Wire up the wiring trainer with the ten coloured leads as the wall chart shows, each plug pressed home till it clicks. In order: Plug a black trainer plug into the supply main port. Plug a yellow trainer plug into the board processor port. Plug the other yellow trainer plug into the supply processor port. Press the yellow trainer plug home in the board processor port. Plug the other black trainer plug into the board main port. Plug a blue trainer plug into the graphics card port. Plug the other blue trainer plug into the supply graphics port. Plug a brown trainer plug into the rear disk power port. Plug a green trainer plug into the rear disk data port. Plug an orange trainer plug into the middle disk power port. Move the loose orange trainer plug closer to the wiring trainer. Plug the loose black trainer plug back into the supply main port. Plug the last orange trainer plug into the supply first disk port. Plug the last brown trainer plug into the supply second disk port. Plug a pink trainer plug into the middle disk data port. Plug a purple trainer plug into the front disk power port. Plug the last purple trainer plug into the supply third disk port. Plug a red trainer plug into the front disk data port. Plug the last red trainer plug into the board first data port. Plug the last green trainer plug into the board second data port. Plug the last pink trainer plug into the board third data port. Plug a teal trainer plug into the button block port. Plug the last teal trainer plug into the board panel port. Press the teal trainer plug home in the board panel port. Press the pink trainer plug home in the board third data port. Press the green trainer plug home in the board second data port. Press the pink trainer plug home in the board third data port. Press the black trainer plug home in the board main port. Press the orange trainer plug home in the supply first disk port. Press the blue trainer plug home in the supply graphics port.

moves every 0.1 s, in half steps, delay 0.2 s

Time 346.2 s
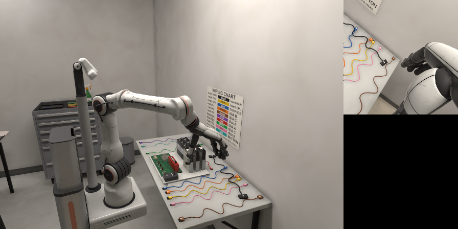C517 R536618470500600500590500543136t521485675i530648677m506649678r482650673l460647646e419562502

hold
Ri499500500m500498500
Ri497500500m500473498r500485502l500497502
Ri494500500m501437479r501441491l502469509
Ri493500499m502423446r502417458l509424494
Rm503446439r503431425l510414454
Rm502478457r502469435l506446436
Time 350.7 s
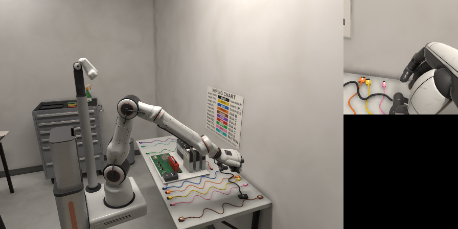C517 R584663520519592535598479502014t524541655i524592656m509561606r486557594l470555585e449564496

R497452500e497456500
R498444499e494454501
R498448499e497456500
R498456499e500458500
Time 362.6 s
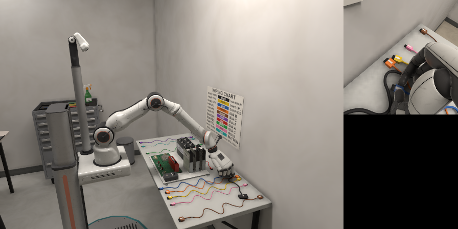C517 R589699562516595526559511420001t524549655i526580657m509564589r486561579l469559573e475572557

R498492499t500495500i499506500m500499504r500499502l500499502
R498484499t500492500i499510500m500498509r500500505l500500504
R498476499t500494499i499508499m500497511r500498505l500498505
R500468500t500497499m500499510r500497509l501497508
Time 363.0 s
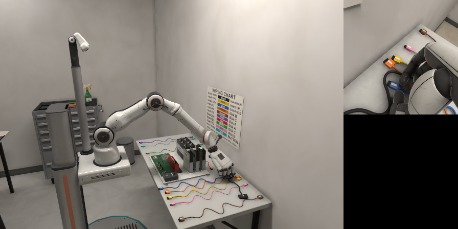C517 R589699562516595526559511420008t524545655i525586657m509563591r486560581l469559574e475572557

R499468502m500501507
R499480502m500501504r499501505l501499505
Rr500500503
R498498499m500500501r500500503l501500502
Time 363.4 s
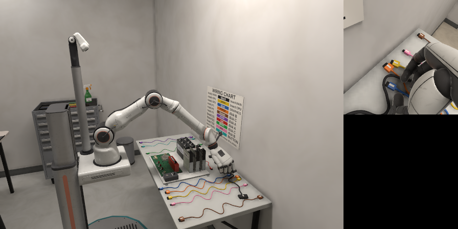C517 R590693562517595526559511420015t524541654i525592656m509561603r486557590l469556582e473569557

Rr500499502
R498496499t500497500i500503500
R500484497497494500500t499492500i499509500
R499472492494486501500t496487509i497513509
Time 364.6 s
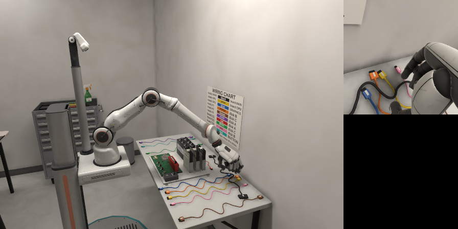C517 R591683546504600506587499450036t520527665i521607666m509562605r486558593l470556584e470564550

R502496420471464505500
R502500417472464506500
R501506419472464506500
R501510424472468506500
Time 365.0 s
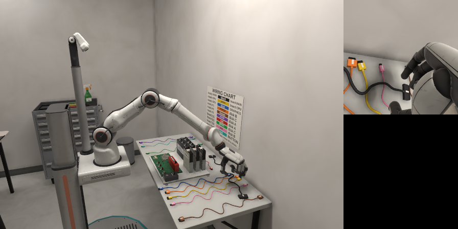C517 R592682528501599485597495477037t522526665i521607666m509562605r486558593l470556584e470564543

R500516439475472506500
R499518456481478505500
R498516473488484503500
R498514486493490502500
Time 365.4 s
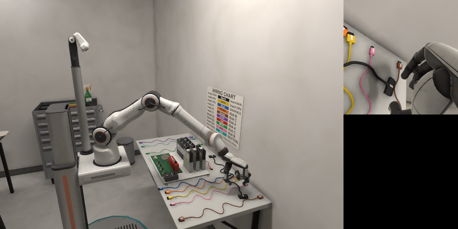C517 R593685512502594467600499501037t522526665i521607666m509562605r486558593l470556584e472567537

R499510494496494502500
R498506499
hold
hold
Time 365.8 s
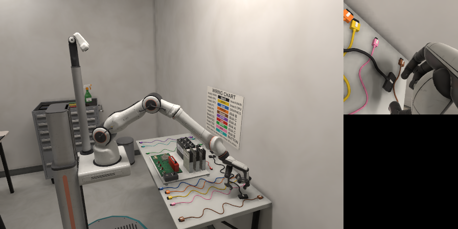C517 R593688509502593462600501508037t522526665i521607666m509562605r486558593l470556584e473569536

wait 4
R499498502
hold
hold
hold
R514502498
R530510498
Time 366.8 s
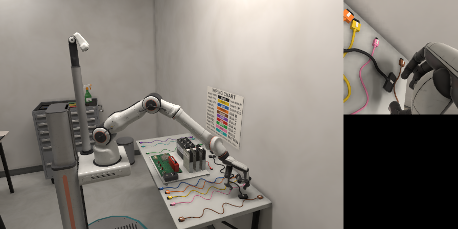C517 R593688509502593462600501508037t522526665i521607666m509562605r486558593l470556584e473570536

R535526497
R532536498498500499500
R521538499
R511534499
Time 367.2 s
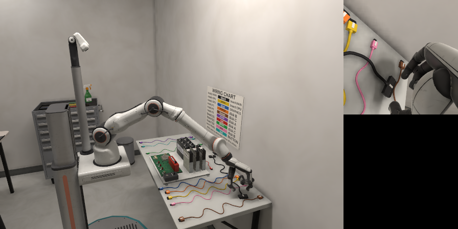C517 R598690509502593463600501508037t522526665i521607666m509562605r486558593l470556584e477576535

R503524500
R500514500
R497508500
R498506499
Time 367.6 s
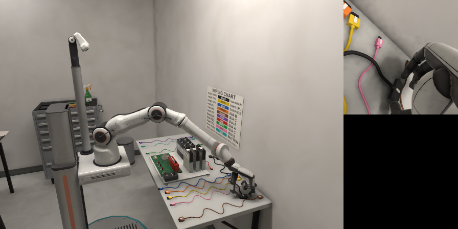C517 R602699508502592462600501508037t522526665i521607666m509562605r486558593l470556584e480583535

hold
hold
R497510498t501503496i501498495
R497514495t502506491i502496491
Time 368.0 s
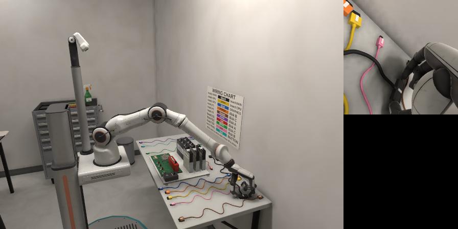C517 R602700508503592462600500508037t521526664i521606666m509562605r486558593l470556584e481584535

R497514495t502505491i502495491
R500508497t502504495i501495496
R498502499t499502503i500496501
Rt499511502i501488499m500500496r500500497l500500497
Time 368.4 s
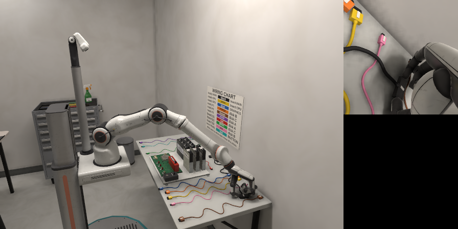C517 R602702508502592462600501508029t523531656i523602657m509562605r486558593l470556584e481585535

Rt501520498i503481495r500500496l501500496
Rt502523495i503479492m500500495r500500496l501501496
Rt503523492i504479490m500500495r500500496l501501496
Rr500501496
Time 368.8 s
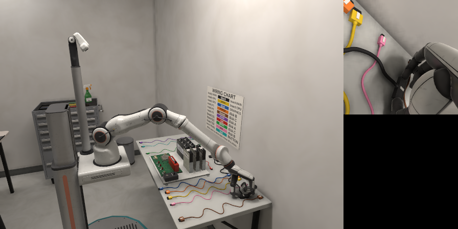C517 R602701508502592462600501508027t521533658i523600658m509562601r486557590l470556581e481585535

Rm500500496r500501496l500501497
Rt503522493m500500496r500501496l500501497
hold
R497498500498500499500i503480492m500500496r500501496l500501497
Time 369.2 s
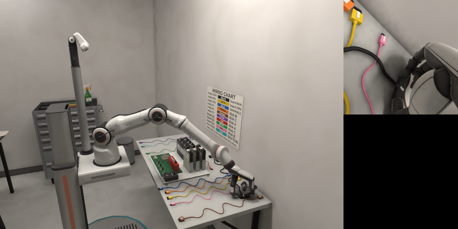C517 R602702508502592462600501508027t521533658i523600657m509562597r486558586l470557578e481585535

R497494500
R497486500497500498500t503522493m500501497r499501497l500501497
R496478502496500499500
R495466506493498499500m500502498r499502498
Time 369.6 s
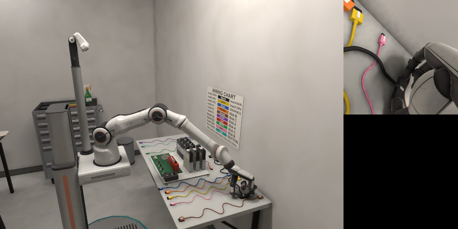C517 R602701508502592461600501508027t522533658i523600657m509562591r486559581l469559574e481585535

R495458509491500498500
R493446512487500497500
R490436515484500498500
R489422520478500498500
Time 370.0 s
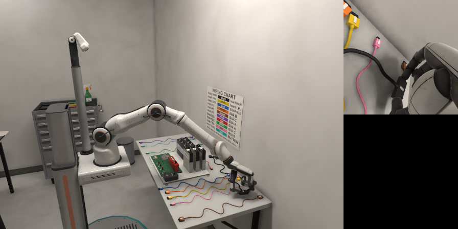C517 R601694509504590456600500508028t523533658i523600657m509564589r485561579l469559572e479580537

R487412526474498497500
R488406531470498496500
R488408534468498498500
R489412540468498498500
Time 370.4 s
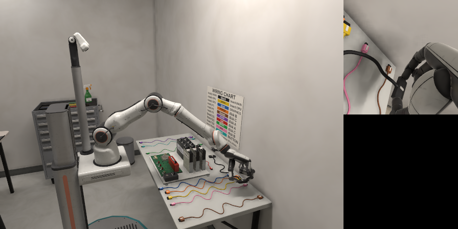C517 R600677512508581442599498510028t523533658i523600657m509564589r485561579l469559572e474570542

R488412541468498498500
R488412541470498499500
R486412543473498499500
R485414547477500500500
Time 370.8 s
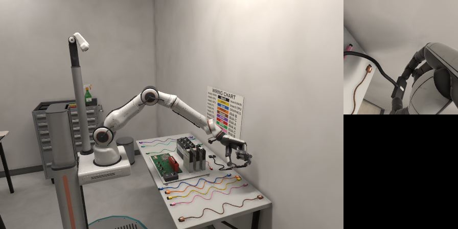C517 R598659519511568428599497512028t523533658i523600657m509564589r485561579l469559572e468562550

R484414549480500499500
R485422544483498499500
R485434539484498500500
R488448531487500500500
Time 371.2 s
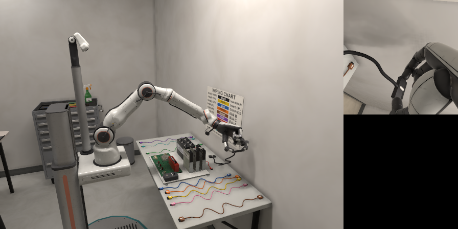C517 R595638529514553416599497515028t523533658i523600657m509564589r485561579l469559572e463556557

R491462524493500499500
R493474515494500501500
R494484508
R495494503
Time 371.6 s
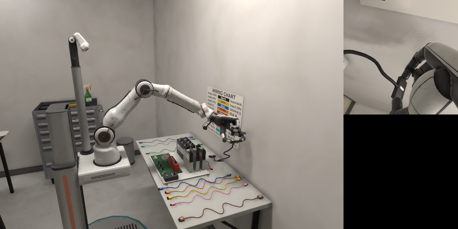C517 R593627535516547413599497516028t523533658i523600657m509564589r485561579l469559572e459553560

R497496500
hold
hold
hold
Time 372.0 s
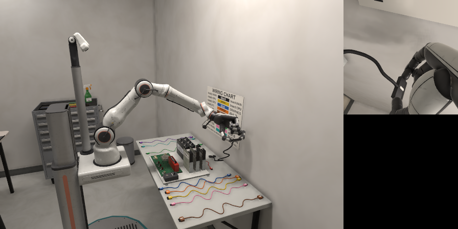C517 R593626536515545412599498516028t523533658i523600657m509564589r485561579l469559572e458553560

hold
hold
R497500498
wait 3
R495484509496500499500
R493468522491500498500
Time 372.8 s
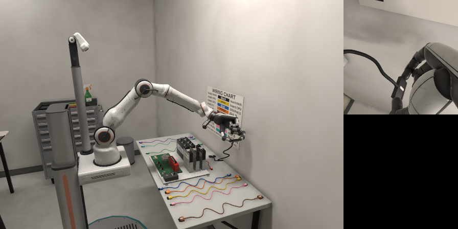C517 R593626536515545412599498516028t523533658i523600657m509564589r485561579l469559572e458553560

R488450534487500497500
R486438543484500498500
R485426552481500498500
R483420560480500499500
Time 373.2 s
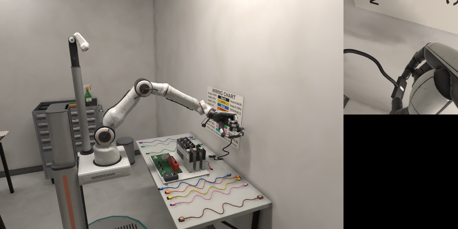C517 R592622539516542410599498516028t523533658i523600657m509564589r485561579l469559572e457552562

R482418568483500499500
R479422568484500500500t502523492i503481493
R477422571486498499500
R474426574488498498500
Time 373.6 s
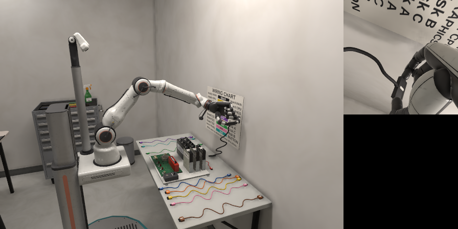C517 R589605551517529406598499517028t523533658i523600657m509564589r485561579l469559572e453551568

R470430576488496498500
R469434578488496498500
R468436579490496497500
R468438579491496498500
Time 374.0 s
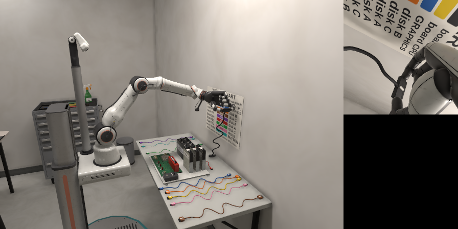C517 R583587569520519404598500520028t523533658i523600657m509564589r485561579l469559572e449550573

R467440584491496498500
R467444584491496498500
R466450585492494497500
R464452587492494497500
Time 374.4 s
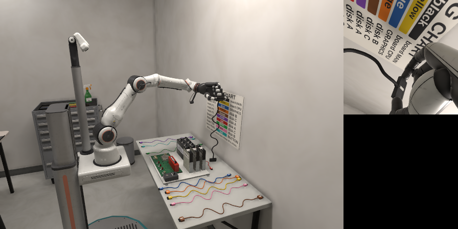C517 R576573587524512404597500524028t523533658i523600657m509564589r485561579l469559572e446550579

R465458589494494498500
R468464592496492499500
R468468595496492499500
R468474595498490499500
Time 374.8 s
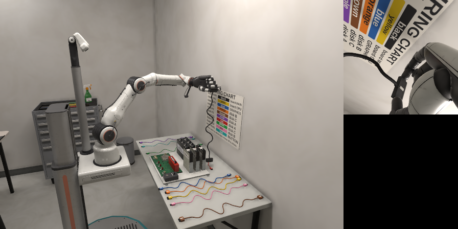C517 R570564604528507404596499528028t523533658i523600657m509564589r485561579l469559572e444553587

R468482598500488500500
R467486596500486500500
R465492595498482499500
R461494594498480499500
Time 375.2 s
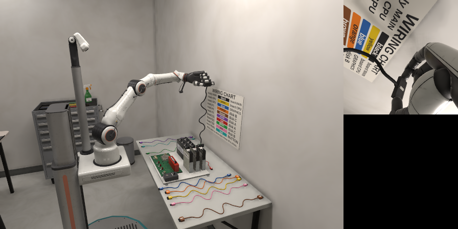C517 R562558628536505407593500536028t523533658i523600657m509564589r485561579l469559572e443560597

R453496591500478500500
R448500589500476500500
R438500584501474498500
R432500576501470498500
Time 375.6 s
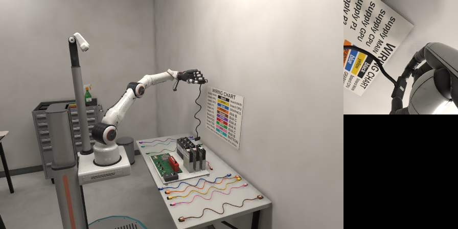C517 R555557650548505413588500548028t523533658i523600657m509564589r485561579l469559572e438563604

R427496567502468501500
R425496553502466501500
R424498544502464501500
R420498536502464501500
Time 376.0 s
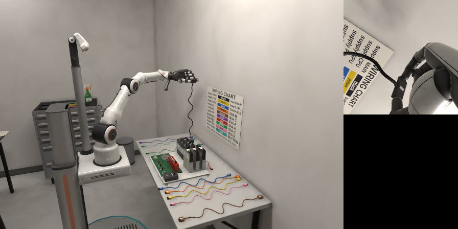C517 R541557668566504425575500566028t523533658i523600657m509564589r485561579l469559572e428555602

R416498528500464503500
R413498520500462503500
R410498507502462501500
R408498496503464502500
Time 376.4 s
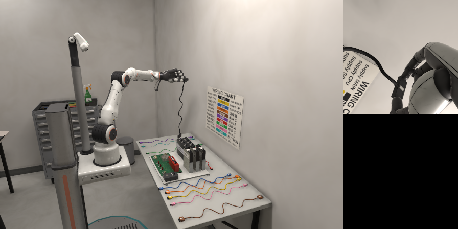C517 R525557679583504445555500583028t523533658i523600657m509564589r485561579l469559572e417543590

R409498486502466504500
R411496478500466503500
R411498470500466503500
R409500466500468503500
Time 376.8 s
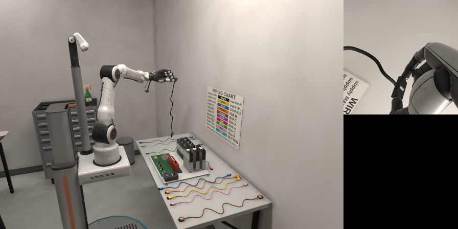C517 R506557681595504470530500595028t523533658i523600657m509564589r485561579l469559572e407533570

R409500461500470503500
R407502457500470503500
R406502454500472503500
R406504454499476504500
